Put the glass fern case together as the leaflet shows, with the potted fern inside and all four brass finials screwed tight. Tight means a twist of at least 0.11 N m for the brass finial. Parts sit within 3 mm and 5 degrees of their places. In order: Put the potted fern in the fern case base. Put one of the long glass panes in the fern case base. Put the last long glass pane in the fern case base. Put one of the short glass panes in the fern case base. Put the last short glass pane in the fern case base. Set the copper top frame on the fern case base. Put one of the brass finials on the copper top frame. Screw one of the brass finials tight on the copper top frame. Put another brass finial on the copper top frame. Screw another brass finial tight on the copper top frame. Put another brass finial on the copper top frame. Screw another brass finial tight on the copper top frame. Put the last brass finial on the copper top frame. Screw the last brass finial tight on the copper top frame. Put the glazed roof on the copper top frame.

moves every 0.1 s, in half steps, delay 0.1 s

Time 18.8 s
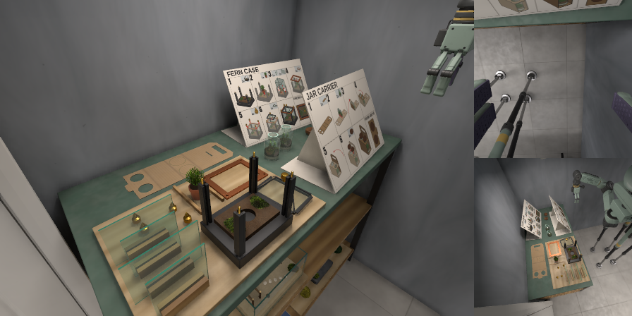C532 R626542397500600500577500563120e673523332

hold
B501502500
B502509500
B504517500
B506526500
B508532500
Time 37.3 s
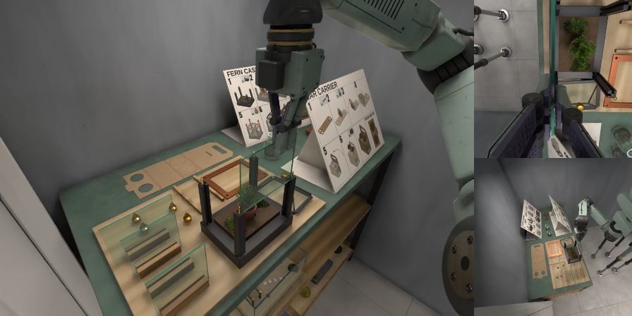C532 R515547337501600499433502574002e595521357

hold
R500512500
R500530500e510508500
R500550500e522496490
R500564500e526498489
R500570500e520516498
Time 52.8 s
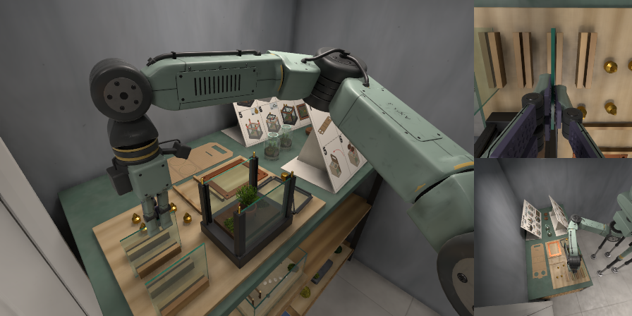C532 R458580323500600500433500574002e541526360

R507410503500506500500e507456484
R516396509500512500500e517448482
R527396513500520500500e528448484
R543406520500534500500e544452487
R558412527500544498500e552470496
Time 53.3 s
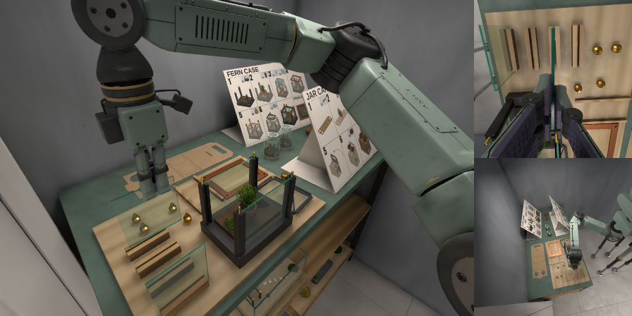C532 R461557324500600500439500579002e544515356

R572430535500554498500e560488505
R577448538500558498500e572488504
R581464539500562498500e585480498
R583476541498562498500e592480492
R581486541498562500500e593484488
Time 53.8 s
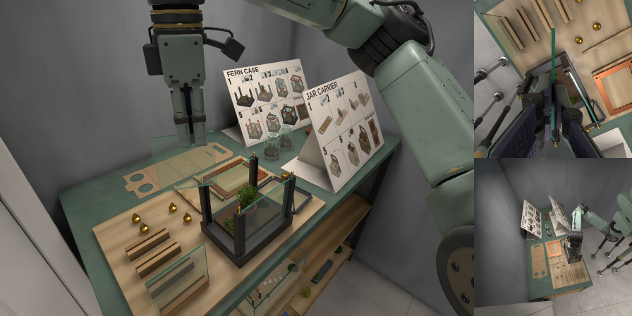C532 R480540333500600500483500599002e562509356

R582490543500564500500e595486484
R581492539500562498500e584504492
R581492539500562498500e575518496
R581494539498562500500e579514487
R579494540498560500500e581500474
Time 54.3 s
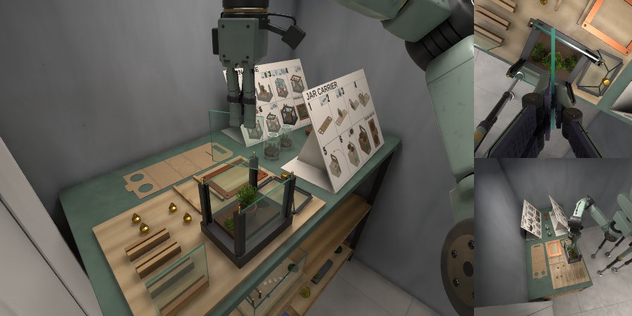C532 R501537344499600499539501592002e585509354

R572500535500554498500
R556508528500544498500
R534522518500526500500
R514526508500510500500
R502518502
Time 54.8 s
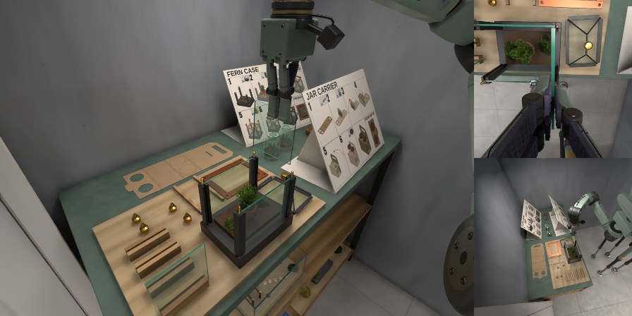C532 R517539352498600499574502567002e603511349

hold
hold
R500500500
hold
R500506500
R500514500502500498500
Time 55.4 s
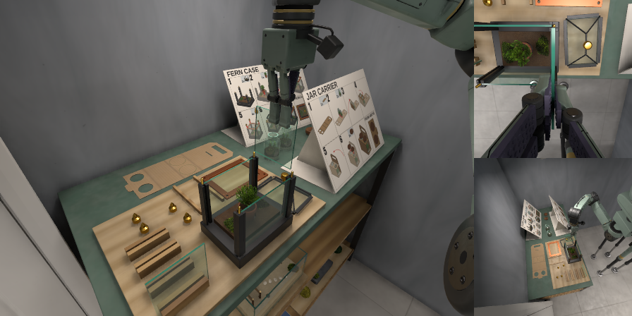C532 R517541352498600499574502567002e603511349

R500518500
R500518498
R500518500
R500516500e506504499
R500510500e504500497
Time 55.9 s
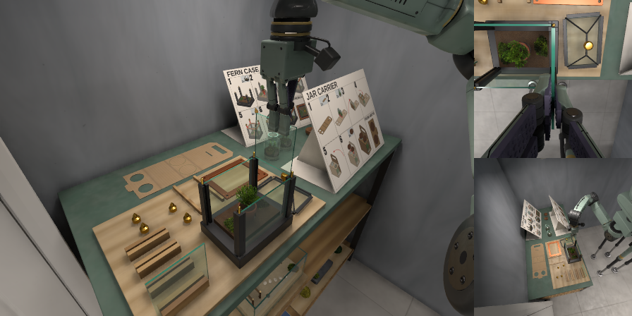C532 R517546352500600500574500567002e604513349

hold
hold
R500514500
R500530500
R500550500
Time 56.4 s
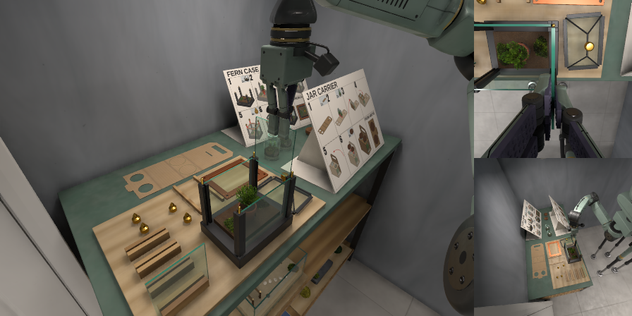C532 R517548352499600500574501567002e604513349

R500564500e512526508
R500570500e512528508
R500570500e512528508
R500562500e510526508
R502552500e507522507
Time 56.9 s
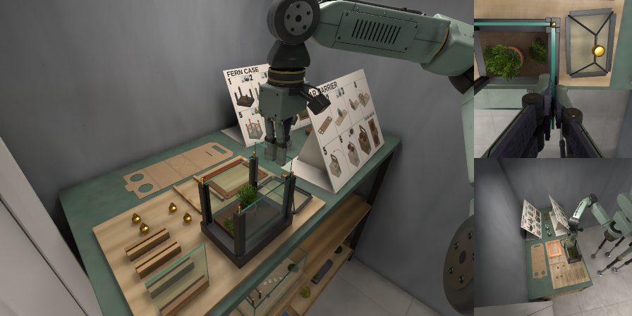C532 R517564352500600500574500567002e606520352

R500538500e505518505
R500526500e503512504
R500512500e502506502
Re502502500
hold
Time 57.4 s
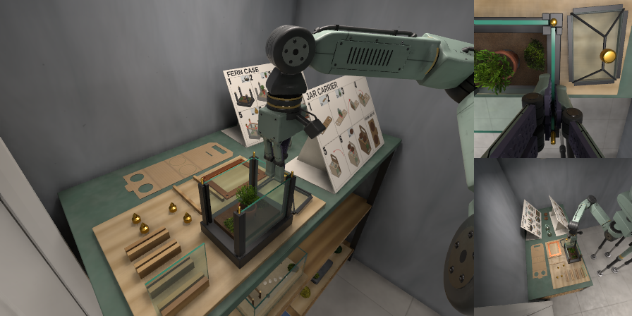C532 R517573352499600500574501567002e607524353

R500502500
R500502500500500500510
R500502500500500500509
hold
hold
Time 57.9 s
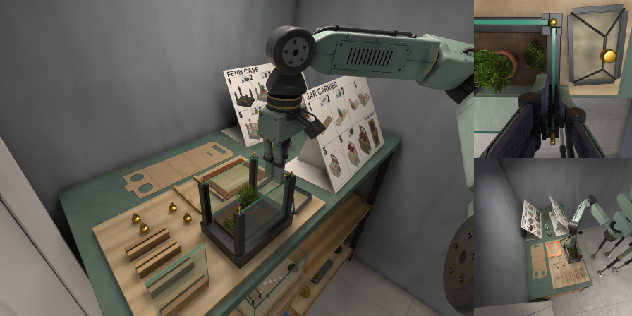C532 R517573352500600499574501567012e607524353

hold
hold
R500486500
R498468498500498500500
R488448488500488500500
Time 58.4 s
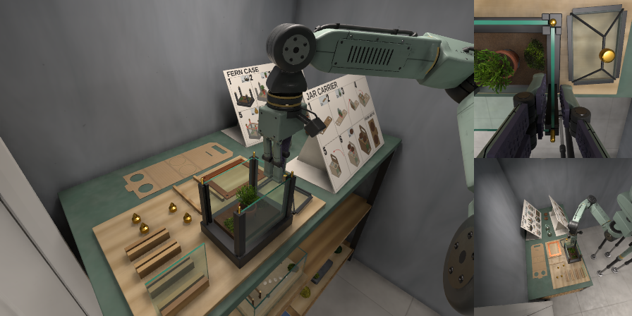C532 R517570352499600500574501568015e607523353

R477438474500476500513e470472504
R461456457500460500500e454480513
R450482444500446500500e439494524
R443496438500440500500e428504530
R441498436500440500500e422502527
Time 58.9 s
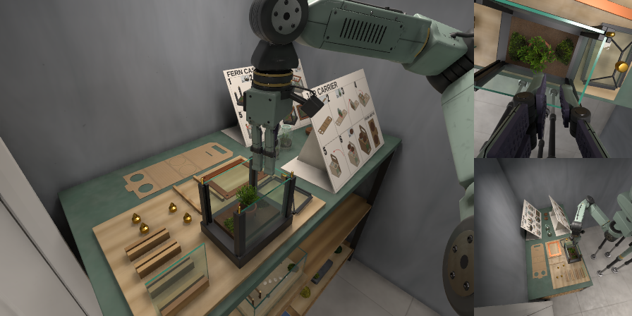C532 R509561342499600500548501587015e598520355

R443498436500440500500e419502524
R443498438500440500500e416502520
R445498439500442500500e416504516
R445500437500442500500e412504511
R445500437498442500500e412506507
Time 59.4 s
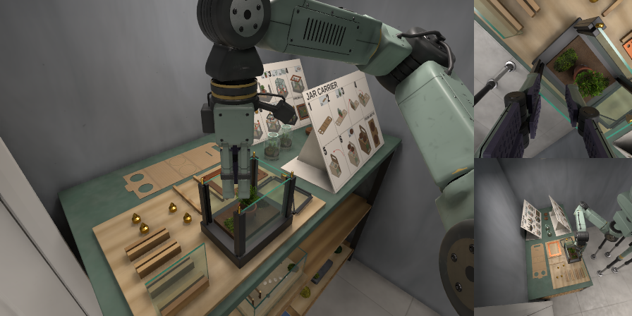C532 R492561324500600500491500600028e572520362

R443498438498440500500e411504501
R443500438500440502500
R443504438500442502500
R450524444500448500500
R461542457500458500500
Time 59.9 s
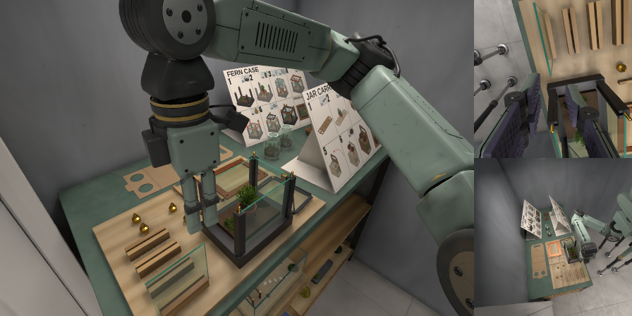C532 R478562308501600500442500582028e548522360

R477546474498474502500
R490538490498490502500e491518504
R500520498e502504502
R502508500
R500500500
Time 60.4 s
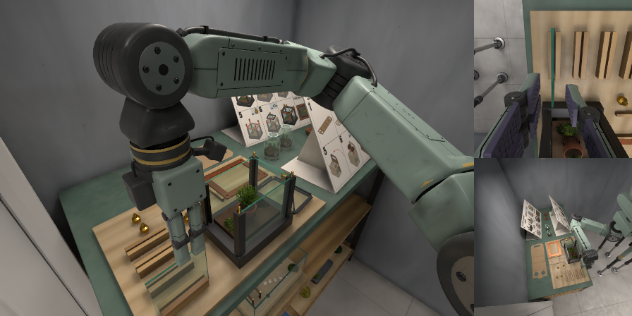C532 R475570304500600500433500574028e543526361

hold
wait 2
R500510500
R502522500500500500490
R502536500
R500542502
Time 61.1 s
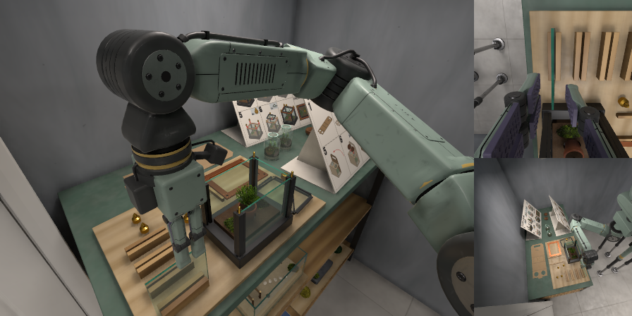C532 R475572304500600500433500574027e544527361

R500538500
R500528500
hold
R500504500
hold
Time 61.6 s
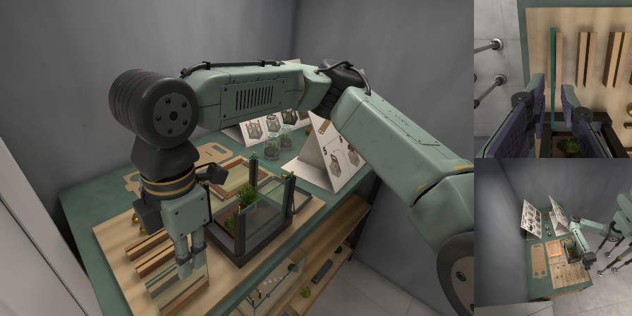C532 R475580304500600500433500574018e543532362

R502500500500498500482
hold
R500500500500500500500
hold
hold
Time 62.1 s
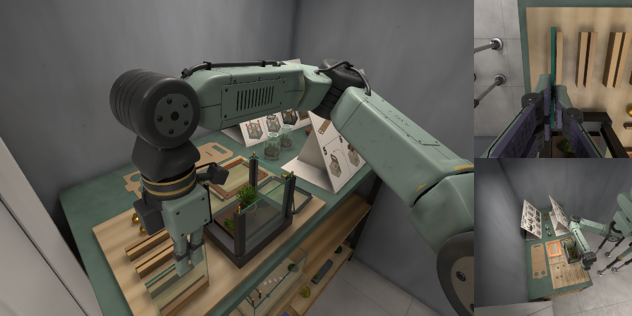C532 R475580305500600500433500574003e544532362

hold
hold
hold
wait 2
R500484500e504486497
R500464500500502500500
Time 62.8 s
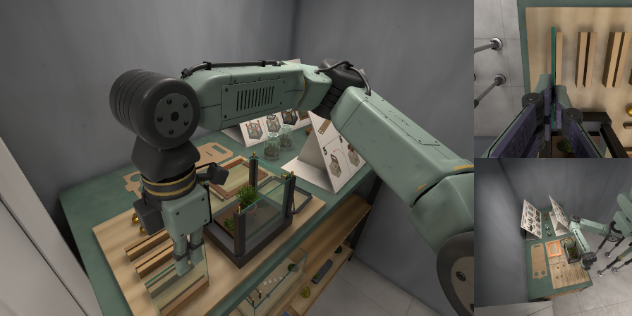C532 R475580305500600500433500574002e544531362

R503434506500512500500
R509412513500526500500
R514412522500542500500e532446488
R520422529500556498500e542444488
R521434533500564498500e546448487
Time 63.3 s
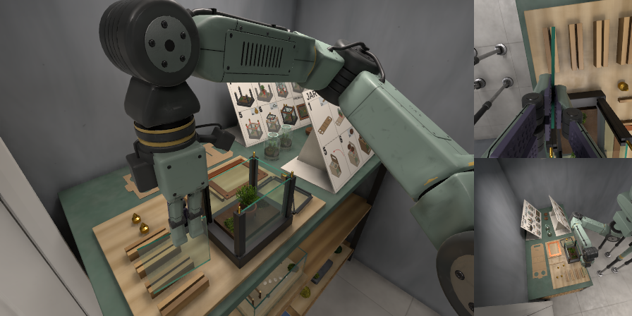C532 R477564307499600500446500584002e547522360

R521438533500564500500e548450485
R520442531500562500500e544458485
R520440529500562500500e529480494
R520440531500562500500e525484493
R521440533500564500500e534470485
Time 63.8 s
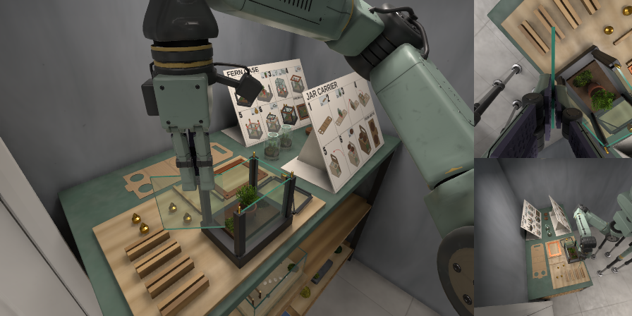C532 R482547315500600500501500600002e558511357

R520442531500564500500e530474486
R520446531500564500500e523484491
R520462531500562500500e528482488
R520480531500560500500e529490494
R514510522500546500500e518516509
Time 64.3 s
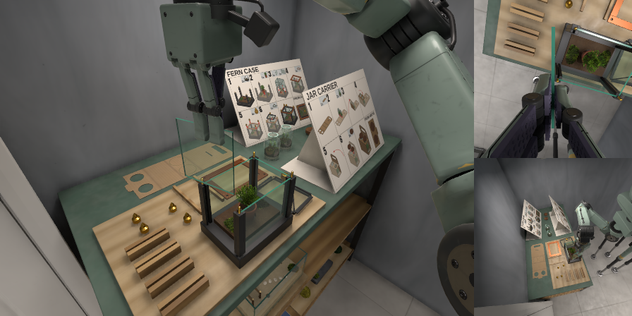C532 R488533324499600500560501580002e568505354

R509536513498526500500e511528516
R503546507500512498500
R502538502500504500500
R500520500
R500506500
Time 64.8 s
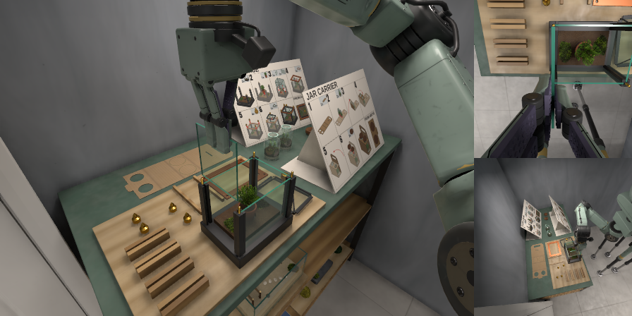C532 R490540327499600499574501568002e570510357

R500500500
hold
hold
R500506500
R500512500500502500500
R500518500
